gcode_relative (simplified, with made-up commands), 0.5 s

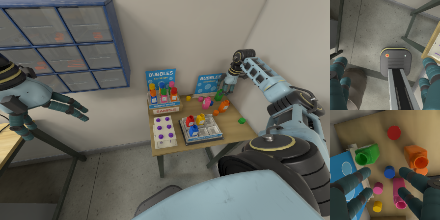R 447 -612 127, 11 -1 -99, -88 47 -10, 42, tips 19 -29 131, 19 29 131, -19 29 131, -19 -29 131. L 423 152 316, 0 0 -100, 0 -100 0, 112, tips 19 66 131, 19 -66 131, -19 -66 131, -19 66 131. Base. Camera 122 -37 577, 58 -30 -76, -46 -89 0

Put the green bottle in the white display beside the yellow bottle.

T1 G91 G1 X14.1 Y-35.3 Z-2.2 A3.0 B-1.1 C-23.9 S41.5
